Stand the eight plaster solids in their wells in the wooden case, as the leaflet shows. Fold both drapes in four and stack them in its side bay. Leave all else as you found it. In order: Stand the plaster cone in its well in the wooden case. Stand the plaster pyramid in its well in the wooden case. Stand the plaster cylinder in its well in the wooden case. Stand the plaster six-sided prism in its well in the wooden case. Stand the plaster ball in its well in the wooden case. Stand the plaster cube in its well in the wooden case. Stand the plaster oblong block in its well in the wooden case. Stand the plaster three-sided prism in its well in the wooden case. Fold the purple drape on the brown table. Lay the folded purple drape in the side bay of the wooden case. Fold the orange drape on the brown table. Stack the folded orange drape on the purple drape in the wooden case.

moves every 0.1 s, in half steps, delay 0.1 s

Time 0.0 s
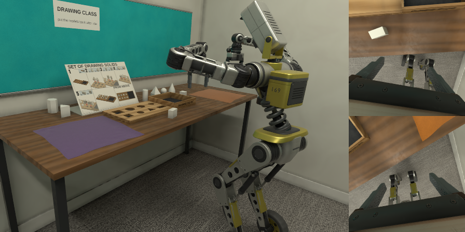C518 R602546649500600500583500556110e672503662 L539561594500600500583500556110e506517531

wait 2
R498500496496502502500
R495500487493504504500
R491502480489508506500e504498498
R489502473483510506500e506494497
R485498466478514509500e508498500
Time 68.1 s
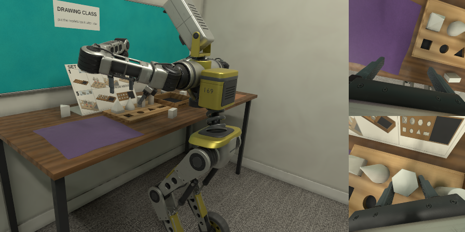C518 R455594616447584509517500599058e540529653 L441561543500600500562500578110e428518473

R500472500
R500446503
R506436520500502500500
R513440542499506499504e536466506
R519464570499518499500e546476510
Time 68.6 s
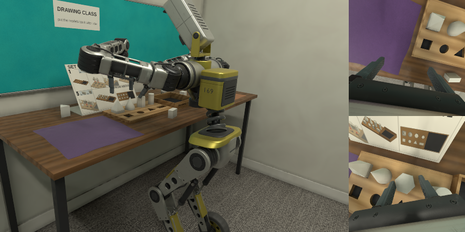C518 R456583619447584510518500598058e542524653 L441561543500600500562500578110e428518473

R524490594500528500507
R527504605501532501500
R529506610501530501500
R530508608500530500500
R530508608500530500505e537506505
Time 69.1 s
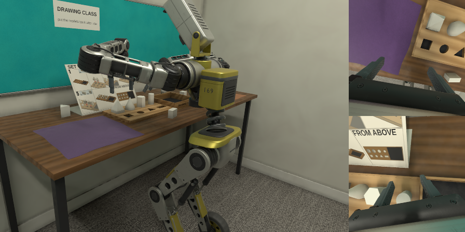C518 R463581645451584523542500591065e556523656 L441561543500600500562500578110e428518473

R530508608501528499500e528502502
R530506608501528499500e526506502
R530506608500528500500e523510502
R530508608501528501505e516504501
R530508608501530501500
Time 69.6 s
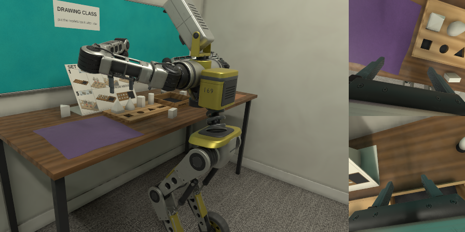C518 R471583675459584535565500576075e564525657 L441561543500600500562500578110e428518473

R530506608500530500500
R531506607500528500500
R531506607501528501505
R531508607503528500500
R530506605501528499500e469502498
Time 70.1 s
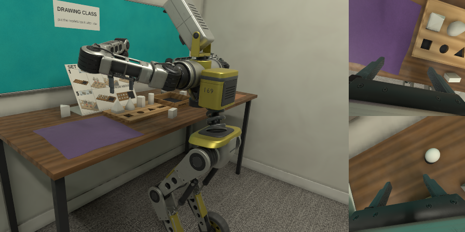C518 R479585705470584545583500556080e564527657 L441561543500600500562500578110e428518473

R530506605500528500500
R528504601501528501504
R524506580501522501500
R514504555501514499500
R506500528501508499500
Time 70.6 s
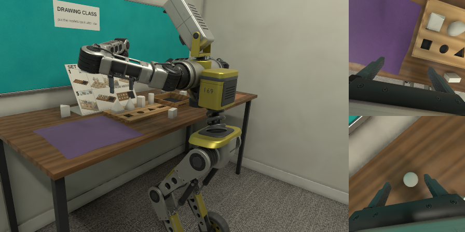C518 R487587730481584551594500535084e554531657 L441561543500600500562500578110e428518473

hold
R500500500
hold
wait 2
R500518500
R500536497501498501500
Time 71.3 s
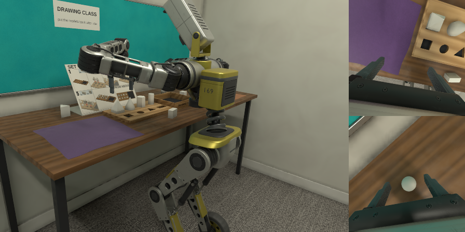C518 R487587732483584552595500532084e550532656 L441561543500600500562500578110e428518473

R500546497
R501544499
R500536500
R500528500
hold
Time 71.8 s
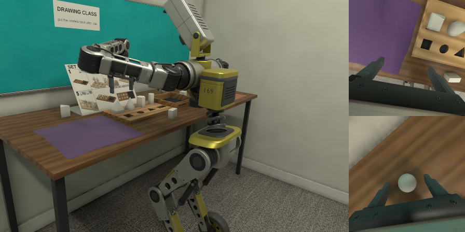C518 R488597732482583552594500533084e550537656 L441561543500600500562500578110e428518473

R500504500
hold
R500500500500500500460
R500500500500500500460
R500500500500500500460
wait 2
R500500500500500500460
